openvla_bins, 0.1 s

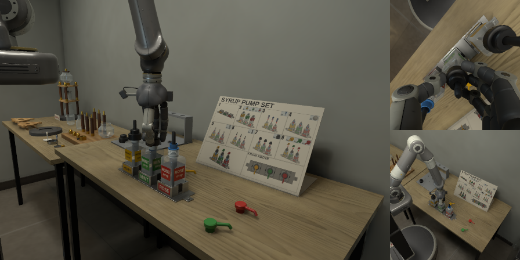R -139 24 852, -4 97 23, 6 -23 97, 39, tips 0 -28 174, 30 20 174, 0 35 178, -30 19 174. Base. Camera 381, 3 -97 -23

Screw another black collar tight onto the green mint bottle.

128 128 128 127 167 137 40 128 126 129 128 128 128 128 128 129 128 128 129 128 128 128
